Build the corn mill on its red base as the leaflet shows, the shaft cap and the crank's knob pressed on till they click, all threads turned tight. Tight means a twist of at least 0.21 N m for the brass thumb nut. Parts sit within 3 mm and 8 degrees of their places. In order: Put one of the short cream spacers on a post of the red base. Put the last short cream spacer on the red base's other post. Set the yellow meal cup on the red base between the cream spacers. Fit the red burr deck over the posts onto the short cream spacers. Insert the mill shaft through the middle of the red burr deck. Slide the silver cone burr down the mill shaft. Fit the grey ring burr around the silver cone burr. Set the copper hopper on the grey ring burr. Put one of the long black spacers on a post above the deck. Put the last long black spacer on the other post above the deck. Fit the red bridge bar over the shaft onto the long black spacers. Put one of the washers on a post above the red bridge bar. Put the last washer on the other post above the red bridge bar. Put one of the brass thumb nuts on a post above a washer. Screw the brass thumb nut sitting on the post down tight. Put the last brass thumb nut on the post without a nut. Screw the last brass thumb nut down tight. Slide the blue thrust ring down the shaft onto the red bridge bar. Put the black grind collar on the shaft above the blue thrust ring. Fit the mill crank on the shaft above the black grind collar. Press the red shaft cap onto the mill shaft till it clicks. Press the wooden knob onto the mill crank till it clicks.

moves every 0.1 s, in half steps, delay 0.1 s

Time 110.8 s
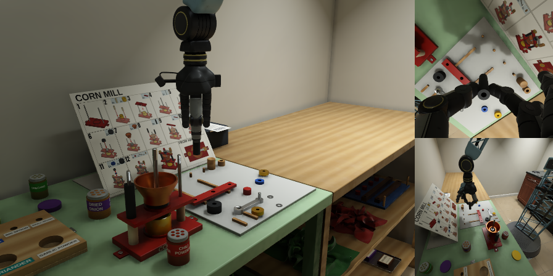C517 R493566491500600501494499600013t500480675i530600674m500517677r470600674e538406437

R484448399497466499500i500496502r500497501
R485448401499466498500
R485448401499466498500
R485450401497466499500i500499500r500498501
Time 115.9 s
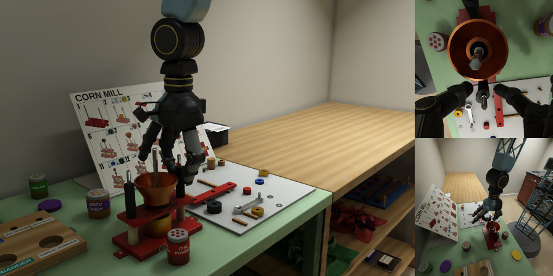C517 R486575443498600501441498581037t500469675i530619662m500529678r470618663e526399418

hold
R500486500
R500464500r500501499
R500440500
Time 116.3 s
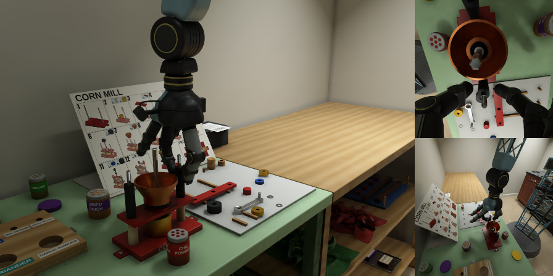C517 R486573443498600501441498581037t500469675i530625657m500529678r470624657e527399418

R503426501500498500500e534444487
R507432512e537450497
R515456529499496498500e535472513
R525496544499494498500e525502533
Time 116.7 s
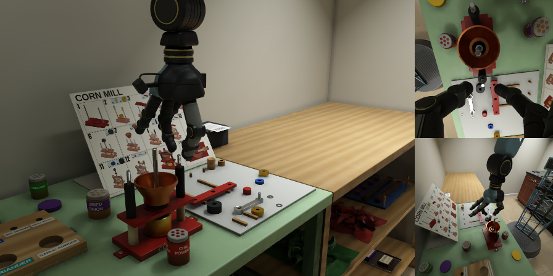C517 R487560444498600502441497580037t500469675i530625657m500529678r470625657e533389416

R532534556499492498500
R537560565499490498500
R540572573499490498500
R541574575499488498500
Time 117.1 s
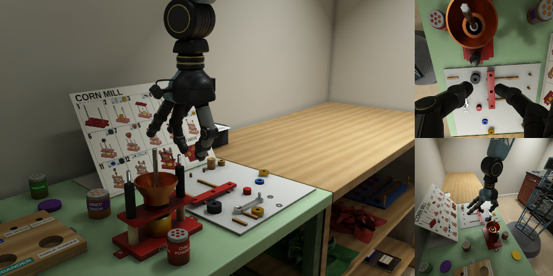C517 R493567456499600501436499576037t500469675i530625657m500529678r470625657e536393425

R542576574500490500500
R541576570500490500500
R536576563500492500500
R526568548500492500500
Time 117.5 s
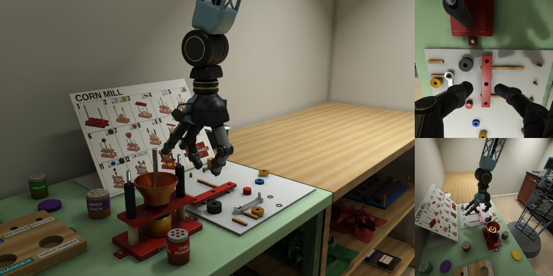C517 R501582470500600500430500572037t500469675i530625657m500529678r470625657e540407439

R517558528
R507538512
R503518503
hold
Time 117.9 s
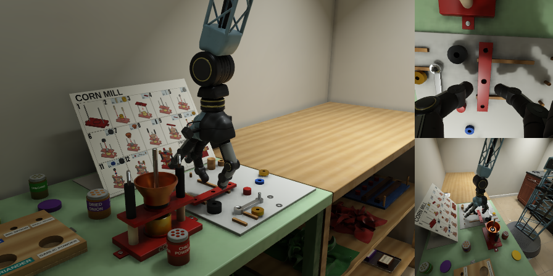C517 R504593476500600499428500570037t500469675i530625657m500529678r470625657e541418446

hold
R499500498
hold
R500500500
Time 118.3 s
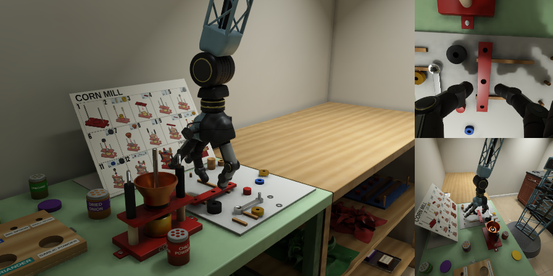C517 R504593475500600500428500570037t500469675i530625657m500529678r470625657e541418446

R500508500
R500526500
R500538500
R500540500
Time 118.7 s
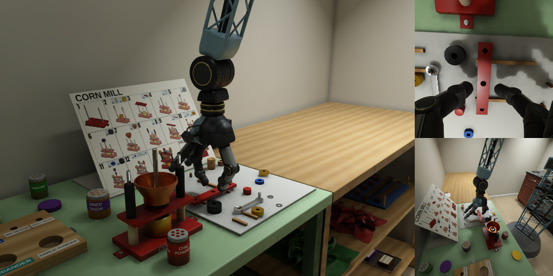C517 R504596475500600500428500570037t500469675i530625657m500529678r470625657e540420446

R500526500
hold
R500502500
hold
hold
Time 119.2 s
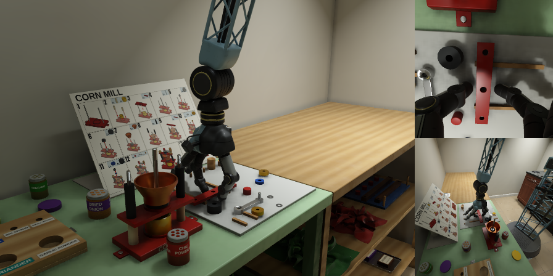C517 R504601475500600500428500570037t500469675i530625657m500529678r470625657e539425447

Rt500502500m500498500
Rt500504500m500496500
hold
Rt500504500m500496500
Rt500504500m500496500
Rm500496501
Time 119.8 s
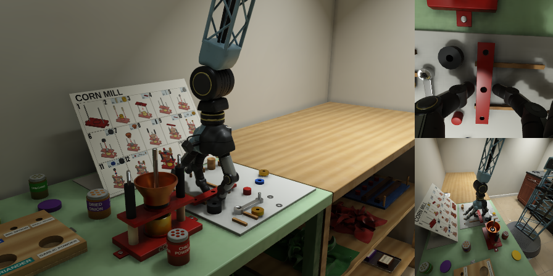C517 R504601475500600500428500570030t500472675i530625657m500525678r470625657e539425447

Rt500504501m500496501
Rt500504500m500496500
Rt500499500m500495500
Rt500503499m500495498r500499501
Rt500508497i500497503m500487495r500495504
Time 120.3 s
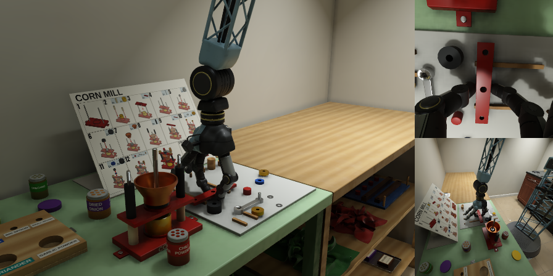C517 R504600476500600500428500570024t500474676i530625657m500521678r470625657e539425447

Rt500514495i500493506m500480492r500493506
R500490500t500515495i500491508m500479491r500493506
R500470500i500492506m500480492r500492506
R497442497i500491506r500492506
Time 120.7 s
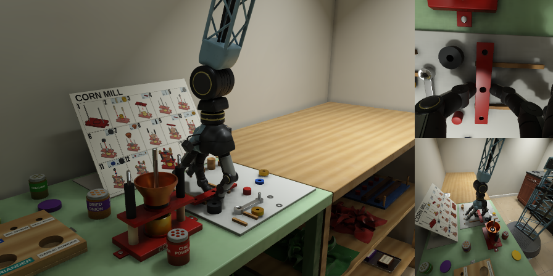C517 R504600475500600500428500570020t500476675i530617663m500519677r470618663e539424447

R494418489i500494504r500492506
R486400480r500492505
R478392470i500502499r500492505
R473388461
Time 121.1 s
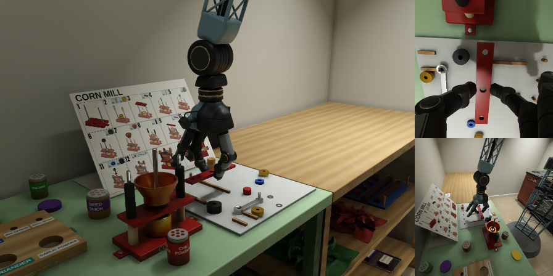C517 R502583473499600500428499570020t500476675i530605672m500519678r470607670e541412443

R471390455r500494503
R469394450e513420448
R462402444r500495502
R454414434r500495502
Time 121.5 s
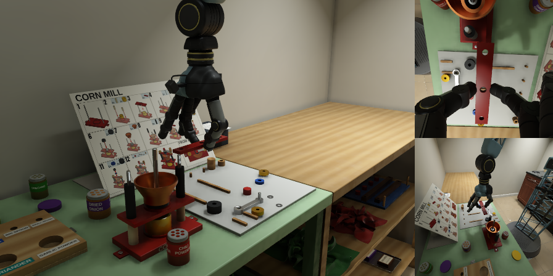C517 R496562464499600500429499570020t500476675i530607671m500519678r470600674e543394432

R448428423r500495502
R442442413
R439452410
R441468409
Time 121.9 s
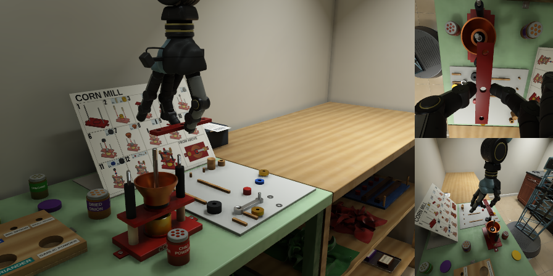C517 R486548448500600500429500570020t500476675i530607671m500519678r470595676e542382419

R443484415
R456506433
R472526459
R489532483
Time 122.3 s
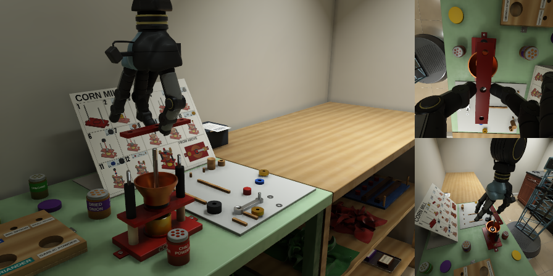C517 R475546433500600500428500570020t500476675i530607671m500519678r470595676e535380408

R496520495
hold
hold
hold
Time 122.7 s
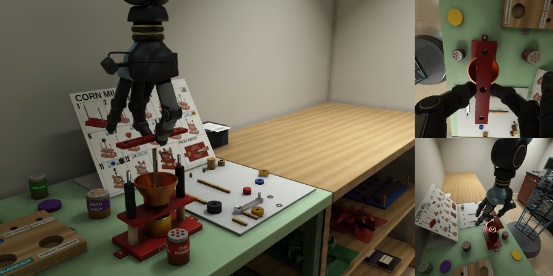C517 R474550432500600500428500570020t500476675i530607671m500519678r470595676e532383407

R501510502501498502500
R503522501503498501500
R503528501503500501500
R500524500
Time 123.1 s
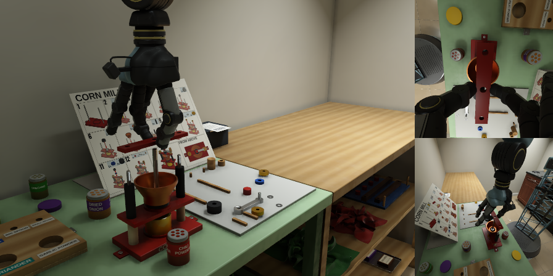C517 R475553432499600501428499569020t500476675i530607671m500519678r470595676e531384408

R500516500
R502510499
hold
hold
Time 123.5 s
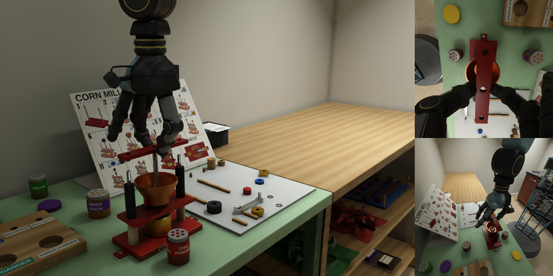C517 R475556432499600501428498570020t500476675i530607671m500519678r470595676e529387408

R500500500
hold
hold
R500500500
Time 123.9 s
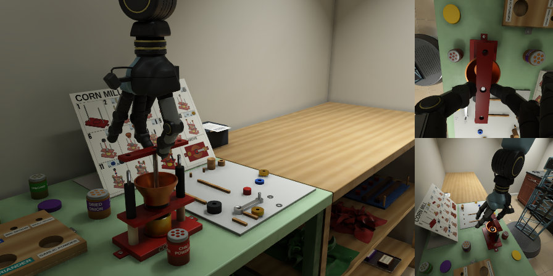C517 R475556432499600501428498570020t500476675i530607671m500519678r470595676e529387408

R499510498
R499524498
R499530498
R500526500
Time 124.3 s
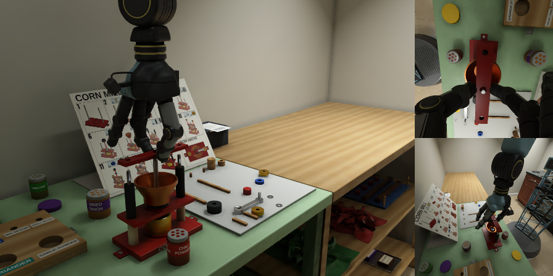C517 R475560432499600501428498570020t500476675i530607671m500519678r470595676e527389408

R500518500
R502512499
R500506500
hold
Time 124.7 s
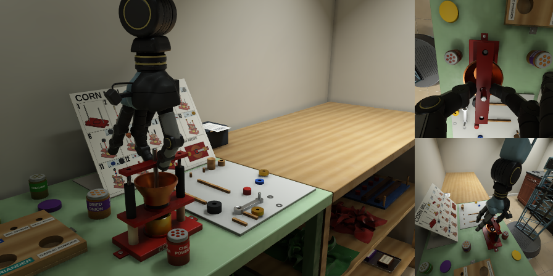C517 R475563432499600501428499570020t500476675i530607671m500519678r470595676e525392409

R500498500
hold
hold
R500510500
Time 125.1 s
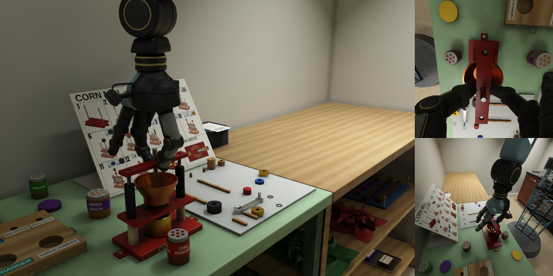C517 R475564432499600501428498570020t500476675i530607671m500519678r470595676e525392409

R500524500
R499530498
R499526498
R501514497
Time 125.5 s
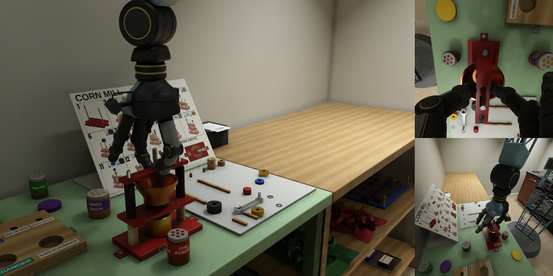C517 R474568432499600501428499570020t500476675i530607671m500519678r470595676e523395410

hold
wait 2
R500502500t500510497m500484494
Rt500503499m500494498
Rt500499500m500501500
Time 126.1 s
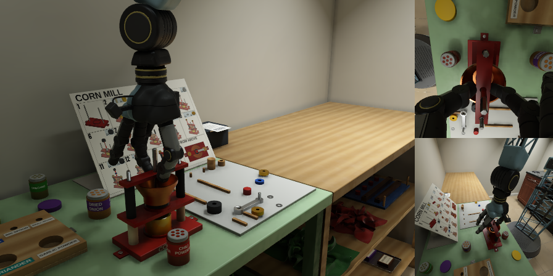C517 R474569431499600501428498570022t500475675i530607671m500520678r470595676e522396410

hold
Rt500499500
R500500500t500499500m500500499
Rt500497500m500502500
Rt500493500i500506496m500508500r500510495
Rt500493500i500507495r500519489
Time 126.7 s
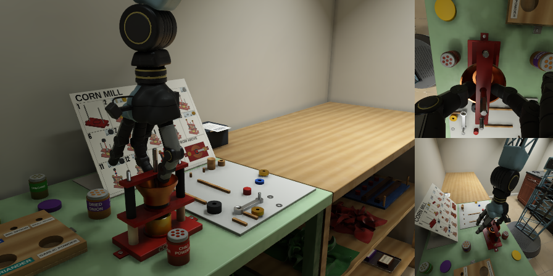C517 R474569431499600501428498570027t500473675i530608671m500523678r470595676e522397410

Rt500496500m500505500r500520488
Rt500500501i500511492r500518488
Rr500511492
R500496500t500501500i500509492r500507494
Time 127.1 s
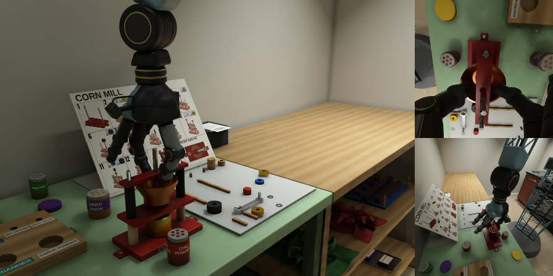C517 R474569431499600501428498570038t500468676i530617664m500529678r470619661e522397410

R500482500i500506495
R500470500r500503498
R500474500
hold
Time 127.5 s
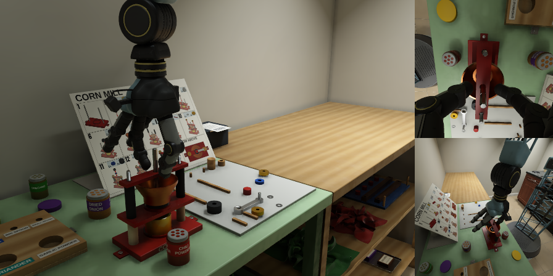C517 R474565431499600501428498570037t500469676i530625657m500529678r470624657e524394409

R500498500
hold
hold
hold
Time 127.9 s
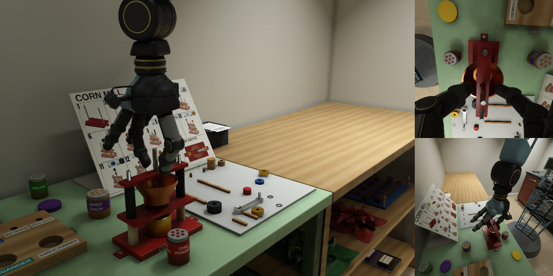C517 R474565431499600501428498570037t500469676i530624657m500529678r470625657e524393409

hold
Rt500491504m500509503
Rt500471507m500529506
Rt500452504m500547503
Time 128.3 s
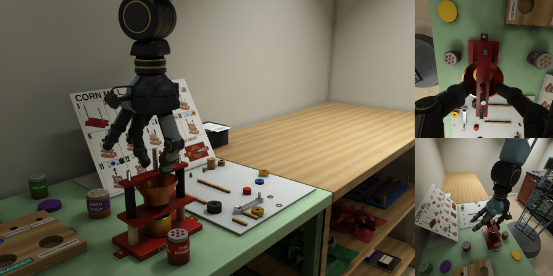C517 R474565431499600501428498570047t500464678i530624657m500535680r470625657e524393409

Rt500450497m500549497
Rt500464494m500533494
Rt500480494
hold
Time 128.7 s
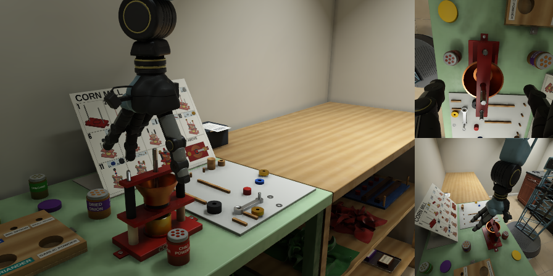C517 R474565431499600501428498570151t500413678i530624657m500587679r470625657e524393409

hold
R503480501t500499499m500499500
R505460502t500504499m500495500e523470500
R518454513t500507500m500492500e534464505
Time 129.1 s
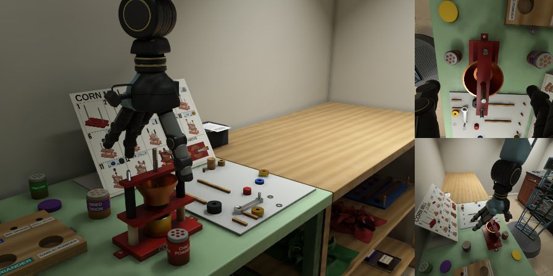C517 R475563432499600501428498570152t500409676i530624657m500589678r470625657e525392409

R536468523t500509499m500491499e535472515
R554496537500502500500t500510499m500490499e532486529
R569518547t500509500m500490500
R577536552499502498500t500508500m500490500
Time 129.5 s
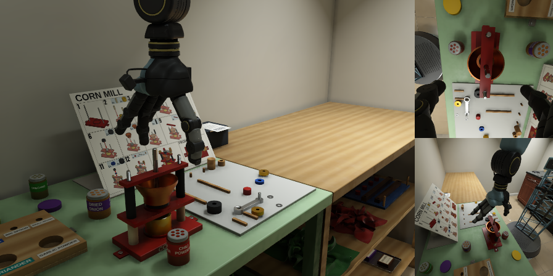C517 R482558437499600502429498570132t500421676i530624657m500576678r470625657e531386411

R580542554t500507500m500490500
R580546554499502498500t500506500m500489500
R580548554t500507499m500489500
R580548554500502500500t500507499m500489500
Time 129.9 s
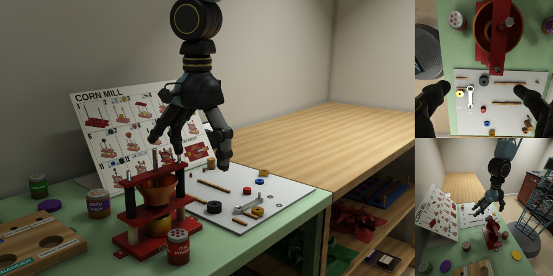C517 R498567447500600501429499571111t500429676i530624657m500563678r470625657e536390422

R580550554t500508499m500489500
R580550554500502500500t500508500m500488500
R577550552t500509500m500488494
R577550552500502500500t500509500m500488489
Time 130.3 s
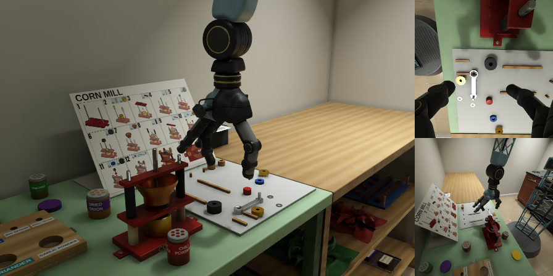C517 R514577458500600501430499571088t500437676i530624657m500549678r470625657e542397434

R577550552500502500500t500510500m500490485
R579550552500502500500t500509500m500491488
R579550552500502500500t500509497m500491493
R571552548t500510492m500490498
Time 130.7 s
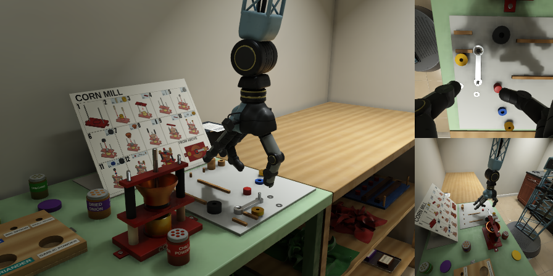C517 R530587468500600500431500572063t500448676i530624657m500534661r470625657e550405445

R560554542500502500500t500511487m500494499
R540550526t500511485m500495500
R522542513t500510489m500496499
R507524506t500509495m500497500
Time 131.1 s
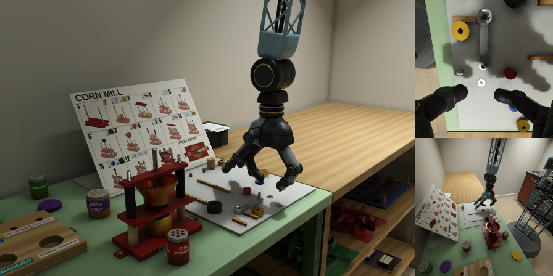C517 R540597475500600500431500573040t500463661i530624657m500526660r470625657e558414455

Rt500507499
Rt500506500
Rt500505501
Rt500504500m500497499r500499501
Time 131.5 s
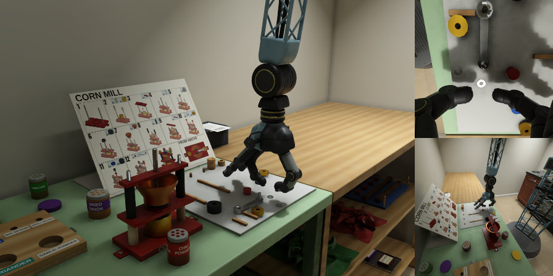C517 R541599476500600500431500573029t500471658i530624657m500524660r470625657e558417456

R499508498t500502500m500500499r500500499
R501522497t500502499m500496498r500499501
R500534496t500501500m500501501r500501499
R501534497
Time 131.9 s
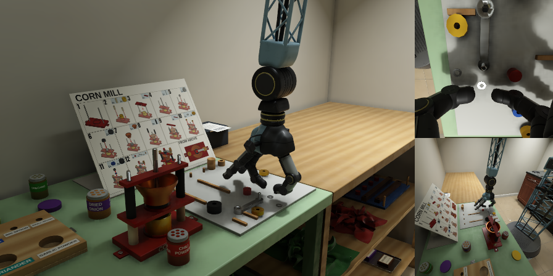C517 R541602475500600500431500573024t500474658i530624657m500521659r470624657e557419457

R499524498
hold
hold
Rt500501500m500499500
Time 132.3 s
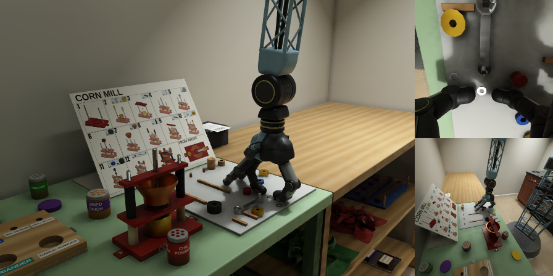C517 R541606475500600500431500573025t500475657i530624657m500523660r470625657e556423457

Rt500505500m500495500
hold
Rm500496501
R500504500t500503501m500496501
Rm500496501
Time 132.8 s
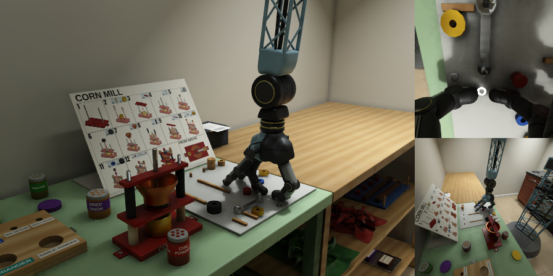C517 R541606475500600500431500573016t500479657i530624657m500518660r470625657e556423457

Rt500503500m500496500
Rt500504500m500495500
Rm500495500
Rt500504501
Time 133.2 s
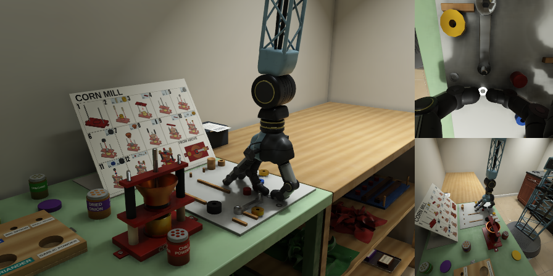C517 R541606475500600500431500573008t500482657i530624657m500513660r470625657e556423457

Rt500500499m500498499r500499501
Rt500501498i500496504m500496497r500493506
Ri500492507
R501498497t500503499i500491507m500495498r500492506
R501490497i500492507r500492506
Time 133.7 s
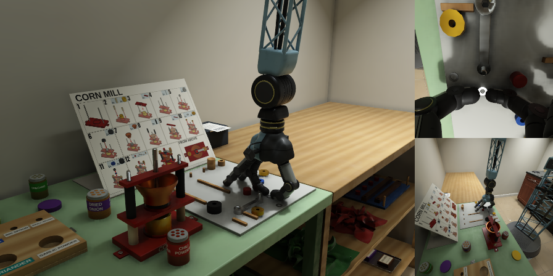C517 R541606475500600500431500573008t500481657i530621660m500512659r470621660e556423457

R501486497i500493506r500492506
R502484499i500492506r500492505
R500482500i500495503r500492505
R498482501i500498501r500492505
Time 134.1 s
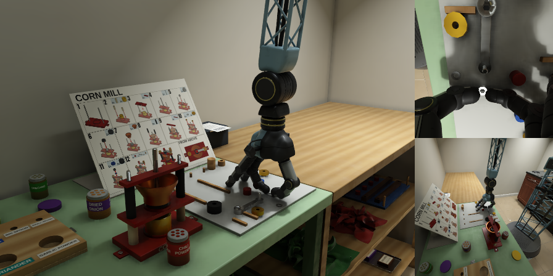C517 R541603475500600500431500573008t500482658i530613667m500512660r470612667e556421457

Rr500493504
Rr500493504
R502500499
hold
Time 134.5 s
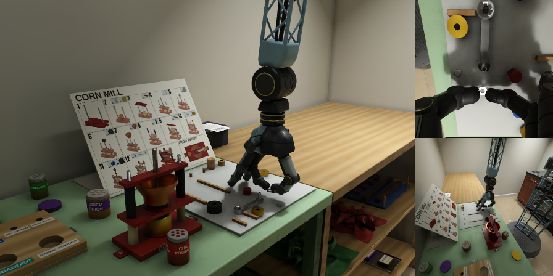C517 R541601475500600500431500573008t500482658i530605672m500512660r470602672e557419456

hold
R494478496
R485456488
R462438473
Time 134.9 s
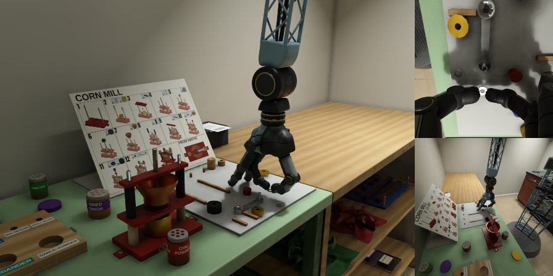C517 R541600475500600500432500573008t500482658i530605672m500512660r470600674e557418456

R442436458
R423438448
R419442443499498498500
R420444440
